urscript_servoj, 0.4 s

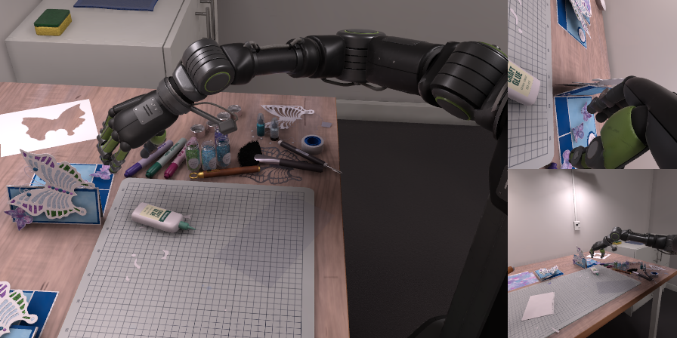R joints 138 112 53 101 -125 -56 -9, 451 -528 89, 9 -45 -89, 99 -2 11, 47, tips 16 18 113, 25 82 114, 7 82 114, -11 83 112, -28 80 98. Torso joints 650. Camera 780 186 676, -50 -59 -63, -76 65 0
servoj([2.4076, 1.9535, 0.9259, 1.7667, -2.1867, -0.9700, -0.1494])
rq_move(110)
set_thumb([0.016, 0.018, 0.113])
set_index([0.025, 0.082, 0.114])
set_middle([0.007, 0.082, 0.114])
set_ring([-0.011, 0.083, 0.112])
set_little([-0.028, 0.080, 0.098])
set_torso([0.650])

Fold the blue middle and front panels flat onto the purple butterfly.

servoj([2.3594, 2.0209, 0.9398, 1.8715, -2.0530, -0.8602, -0.4485])
set_thumb([0.016, 0.017, 0.113])
set_index([0.025, 0.082, 0.115])
set_middle([0.007, 0.083, 0.114])
set_little([-0.029, 0.083, 0.097])
